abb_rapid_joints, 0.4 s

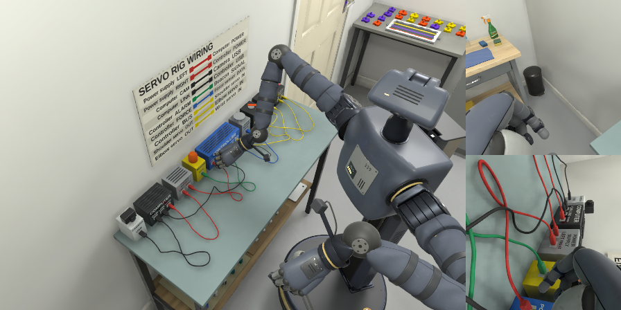R joints -55 117 9 124 -9 -45 69, 487 -389 66, 41 -53 -74, 79 62 0, 12, tips 16 28 124, 15 67 125, 7 43 74, -10 40 66, -22 40 59. L joints 143 72 -117 124 -98 68 -92, 500 261 382, 22 -41 -88, -91 -42 -3, 9, tips 16 -30 124, 15 -64 125, 6 -43 74, -10 -40 66, -22 -39 59. Torso joints 706. Base. Camera 704 581 1172, -18 -66 -73, -96 27 0
T_ROB_R: MoveAbsJ [-55.2,116.8,9.3,123.7,-8.9,-44.9,69.2], vmax, fine, tool0;
T_ROB_R: g_MoveTo 12.5;
T_ROB_R: Set_thumb [15.7,27.5,124.3];
T_ROB_R: Set_index [15.2,66.7,125.0];
T_ROB_R: Set_middle [6.7,43.4,74.1];
T_ROB_R: Set_ring [-9.8,40.2,65.8];
T_ROB_R: Set_little [-21.9,39.8,58.8];
T_ROB_L: MoveAbsJ [142.7,71.6,-117.2,123.7,-97.7,67.7,-91.7], vmax, fine, tool0;
T_ROB_L: g_MoveTo 9.1;
T_ROB_L: Set_thumb [15.6,-29.5,123.9];
T_ROB_L: Set_index [15.5,-64.1,125.2];
T_ROB_L: Set_middle [6.1,-43.1,74.0];
T_ROB_L: Set_ring [-10.0,-40.1,65.9];
T_ROB_L: Set_little [-21.6,-39.3,59.4];
Set_torso [706.4];
Set_base [0.0,0.0,0.0];

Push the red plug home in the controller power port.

T_ROB_R: MoveAbsJ [-61.6,116.4,13.0,118.1,-12.6,-42.5,71.8], vmax, fine, tool0;
T_ROB_R: g_MoveTo 0.0;
T_ROB_R: Set_thumb [16.3,40.8,121.6];
T_ROB_R: Set_index [17.2,54.9,122.2];
T_ROB_R: Set_middle [6.7,43.4,72.1];
T_ROB_R: Set_ring [-9.8,40.1,63.9];
T_ROB_R: Set_little [-21.0,38.9,58.4];
T_ROB_L: MoveAbsJ [142.7,71.7,-117.2,123.7,-97.7,67.8,-91.7], vmax, fine, tool0;
T_ROB_L: Set_thumb [16.0,-30.0,123.9];
T_ROB_L: Set_index [15.4,-63.9,125.1];
T_ROB_L: Set_middle [5.9,-43.3,73.6];
T_ROB_L: Set_ring [-10.0,-40.0,65.5];
T_ROB_L: Set_little [-21.4,-39.2,59.6];
Set_base [0.1,0.0,0.0];
